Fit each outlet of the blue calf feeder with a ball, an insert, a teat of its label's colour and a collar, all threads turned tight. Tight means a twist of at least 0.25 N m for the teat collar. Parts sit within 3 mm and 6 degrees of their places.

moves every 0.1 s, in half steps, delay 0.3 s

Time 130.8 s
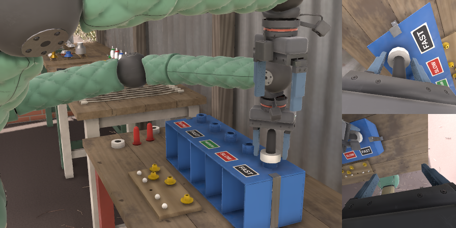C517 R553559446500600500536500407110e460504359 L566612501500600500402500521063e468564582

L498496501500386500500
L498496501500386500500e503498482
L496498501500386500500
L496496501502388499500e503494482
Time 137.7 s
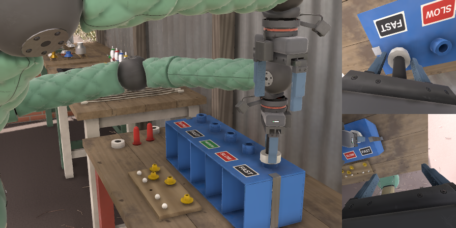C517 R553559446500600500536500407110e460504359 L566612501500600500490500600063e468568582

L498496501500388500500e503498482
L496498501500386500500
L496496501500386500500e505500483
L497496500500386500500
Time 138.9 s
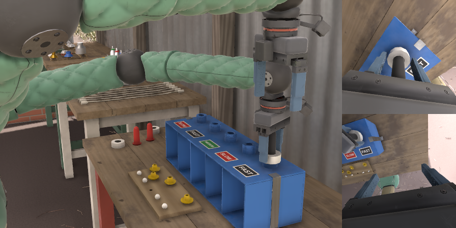C517 R553559446500600500536500407110e460503359 L566612501500600500449500414063e467561582

L496496501500386500500
L496494501502388499500e502492480
L497496500499386498500
L498494501499384498500e505494481
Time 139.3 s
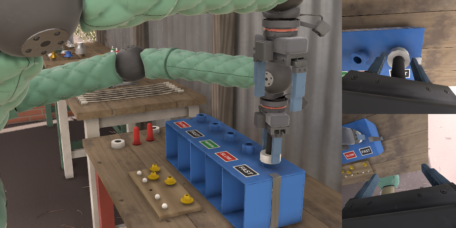C517 R553559446500600500536500407110e460504359 L566612501499600500529500404063e466558581

L497498503500386500500
L496496501500394500500e505496478
L497498500500408500460
L498496501500442500460
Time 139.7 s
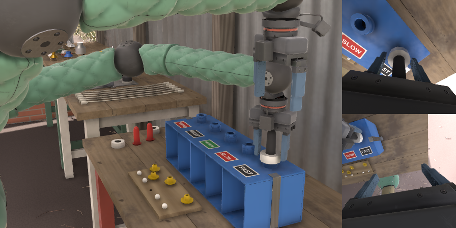C517 R553559446500600500536500407110e460503359 L566612501500600500591500458063e466554580

L497496503500474500460
L497496503500492500460
L497496503500498500490
L497496503500502500490
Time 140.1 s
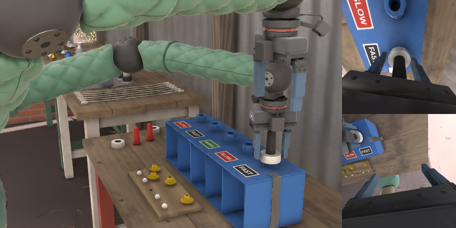C517 R553559446500600500536500407110e459504359 L566612501499600500599501511053e465552579

L497496503500502500490
hold
hold
hold
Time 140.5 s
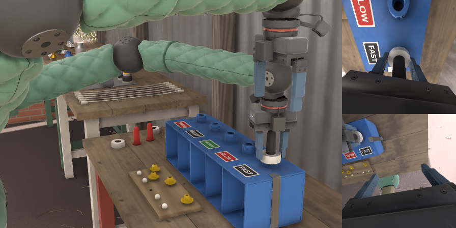C517 R553559446500600500536500407110e459504359 L566612501499600500599501513052e465553579

hold
L497498503500542500500e507516487
L497498503500584500500
L497498503499602498500e509530492
L497500503499604498500
L497500503500604500500e510528487
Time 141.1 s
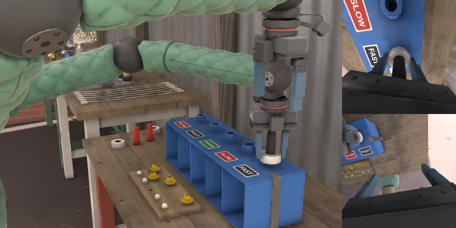C517 R553559446500600500536500407110e460503359 L566612501499600500599501484052e466554580

L497500503499604498500
L498502501499604498500
L498502501500604500500e510530487
L498502501500604500500
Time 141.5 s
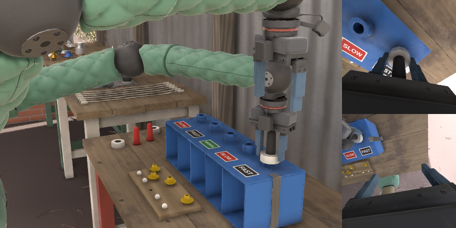C517 R553559446500600500536500407110e460504359 L566612501500600500560501420052e466557581

L498504501500604500500e509524485
L498504501500606500500
L498504501500606500500e510528487
L497506500500604500500
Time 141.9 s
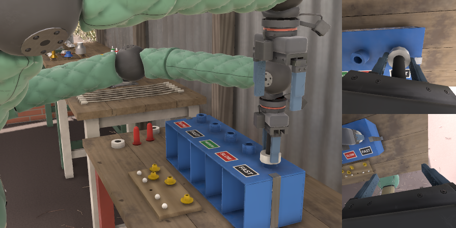C517 R553559446500600500536500407110e460504359 L566612501500600501491501400052e467560581

L497506500498602501500e509524485
L499506498498594501500
L499506498500582500500
L497506500500578500500e509522485
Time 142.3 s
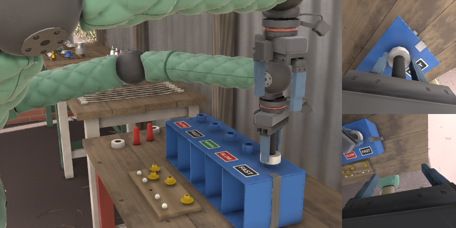C517 R553559446500600500536500407110e460504359 L566612501500600500424501434052e467563582

L496506498498574501500
L496506498500572500500
L496504498500568500500e509520485
L496502498500556500500
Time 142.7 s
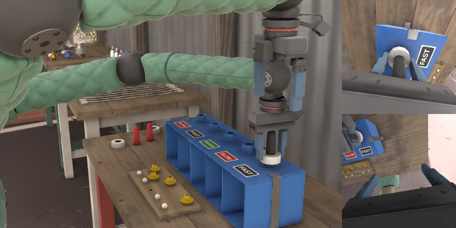C517 R553559446500600500536500407110e460504359 L566612501501600500401501485052e467564582

L496498498500542500500
L496496498500532500500
L496496498500526500500
hold
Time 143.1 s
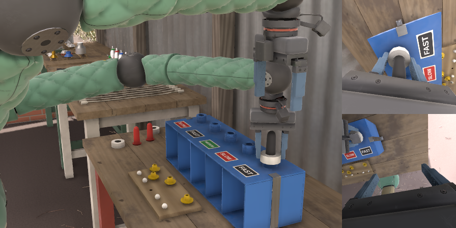C517 R553559446500600500536500407110e460504359 L566612501501600500403501523052e468566582

hold
hold
L496496501500506500513
hold
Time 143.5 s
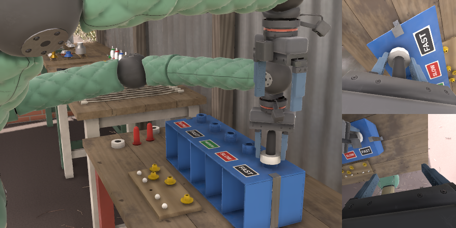C517 R553559446500600500536500407110e460503359 L566612501500600500405500533053e468566582

hold
hold
hold
L498498501
hold
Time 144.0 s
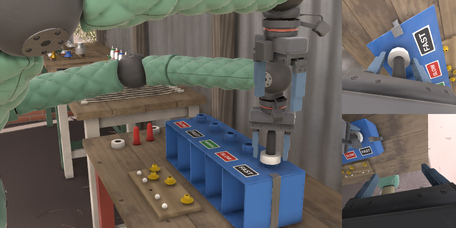C517 R553559446500600500536500407110e460503359 L566612501500600500406500534066e468566582

hold
hold
L496486501
L496470501e505490478
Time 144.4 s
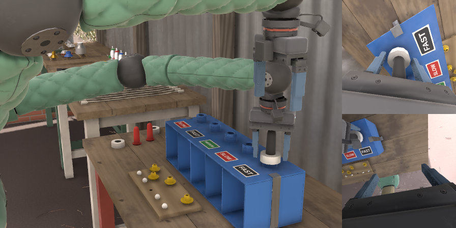C517 R553559446500600500536500407110e460503359 L566613501500600500406500535066e468566582

L497446500e501480476
L497428500e503472469
L496414501e503466466
L494410502500496500500e502468467
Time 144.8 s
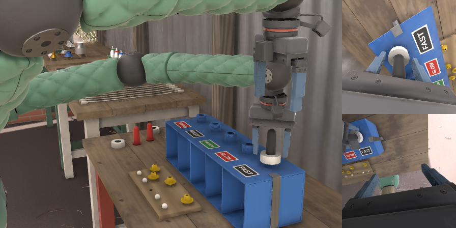C517 R553559446500600500536500407110e459504359 L566607501500600500406500535066e467563581

L487422503500484500500e499472477
L474442503500470500466e495480494
L455462508500462500500e490488519
L436484511500462500500e486494537
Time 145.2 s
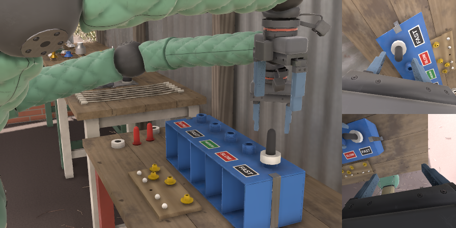C517 R553559446500600500536500407110e460504359 L565590501500600500405500531066e466554579

L419498512500462500500e482498554
L408508510498462501500e480502560
L409522509498462501500
L415538510498462501500
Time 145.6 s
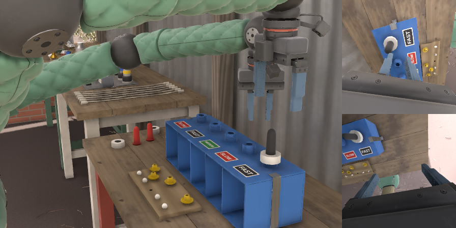C517 R553559446500600500536500407110e460504359 L553586503501600500400501503032e461550589

L421552508498462501500
L421558510500460503500e484524547
L422560509501462502500e484520541
L419560509500462500500e484524541
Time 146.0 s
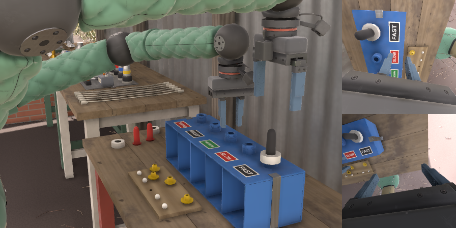C517 R553559446500600500536500407110e460504359 L535594504501600500403501475032e456552603

L418560507498462501500e485522538
L422560509498462501500e487524534
L425562509500462500500e488524530
L432564509500462500500
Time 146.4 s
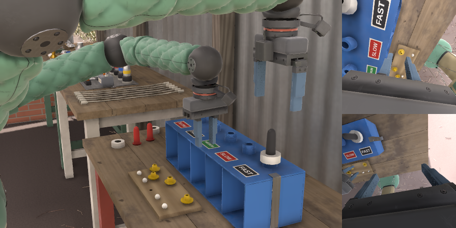C517 R553559446500600500536500407110e460504359 L519607506501600500414501449032e451554613

L442572508498462501500
L451580506500462503500
L454584507501462502500e502538512
L457580504500462500500e502534509
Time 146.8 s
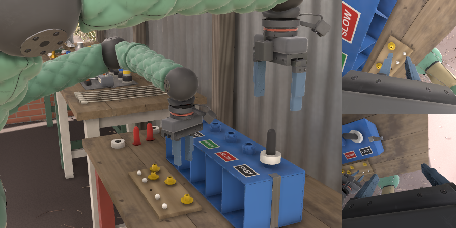C517 R553559446500600500536500407110e460504359 L505621508501600500431500427032e448558620

L463568505500460500500e502534509
L470554504500460500500e504530505
L480536504500462500500e503520503
L488520502499466498500
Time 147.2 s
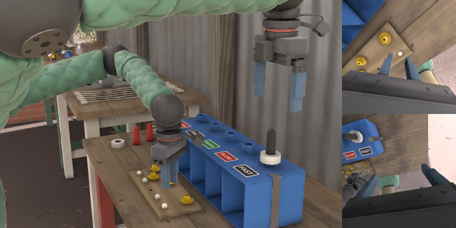C517 R553559446500600500536500407110e460504359 L497638509500600500454500411032e448564623

L493508501500478500500
L497498500500492500500
L498496501
hold
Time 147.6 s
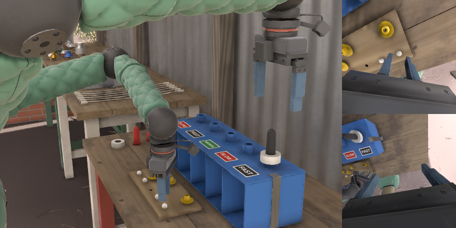C517 R553559446500600500536500407110e460504359 L494644509500600500476500403032e447566624

hold
hold
L497508500
L497518500
L498528501
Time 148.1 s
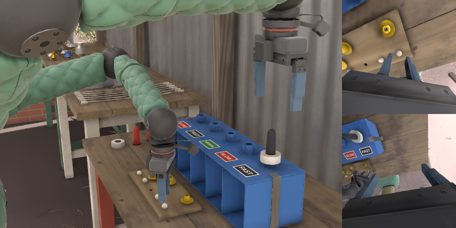C517 R553559446500600500536500407110e460504359 L494644509500600500477500403032e447566624

L498532501
L498526501
L497514500
hold
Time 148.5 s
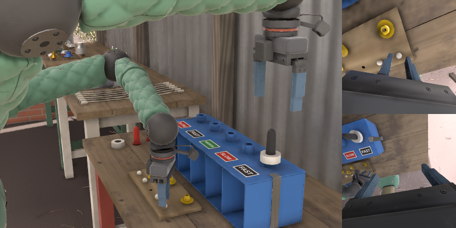C517 R553559446500600500536500407110e460504359 L494650509500600500477500403032e448570624

hold
L498496501500500500476
hold
hold
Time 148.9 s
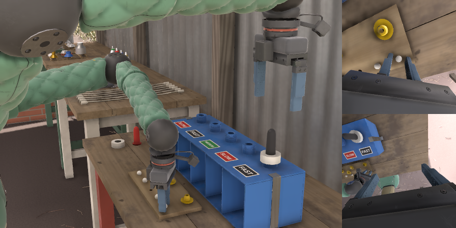C517 R553559446500600500536500407110e460504359 L494652509500600500477500403032e449571623

hold
hold
hold
hold
hold
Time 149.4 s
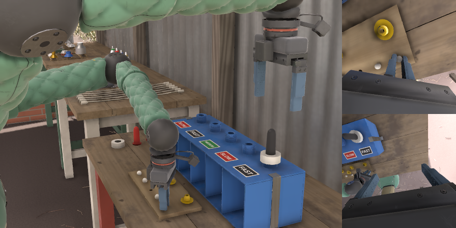C517 R553559446500600500536500407110e460504359 L494652509500600500477500403014e449571623

L498484501500496500500
L500466503500494500500e499484498
L512442506499488498500e496472498
L526422507500484500500e498466494
L540408511500482500500e496464495
L547400513500484500500e498464491
L548400515500484500500e498462488
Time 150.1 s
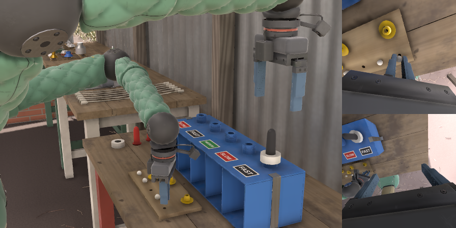C517 R553559446500600500536500407110e460504359 L496644510500600500483500401014e447565624

L548404515500482500500e500462484
L557416516500482500500e503468482
L566432518500482500500
L581448524500482500500
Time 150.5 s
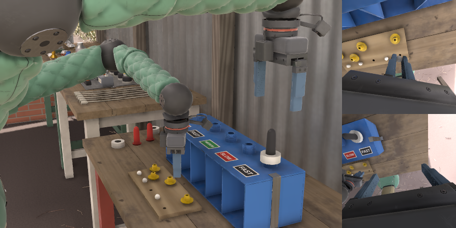C517 R553559446500600500536500407110e460504359 L507623512500600500496500400014e446555622

L594460527499482498500
L601466529500482497500e526498459
L601466529500484497500e527498454
L598466529502484499500e531502449
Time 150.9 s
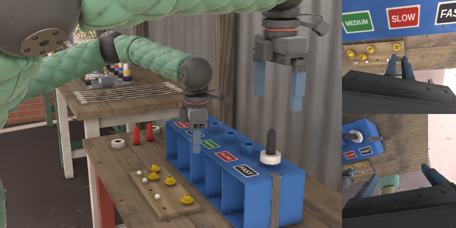C517 R553559446500600500536500407110e460504359 L522610516499600500509500400014e448552617

L595468528502482499500e534506444
L580476522500482497500e532510448
L561486518500482497500e527510454
L536502512502482499500
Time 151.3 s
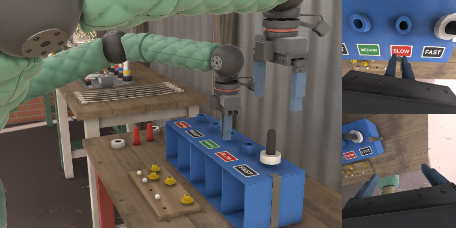C517 R553559446500600500536500407110e460504359 L544604522499600500521500402014e453550609

L518510509502484499500
L504508502499490498500
L500500500499496498500
L497498500
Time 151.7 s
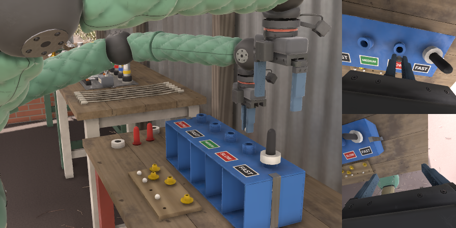C517 R553559446500600500536500407110e460504359 L556603526499600500534501406014e455550604

hold
hold
hold
L497508503
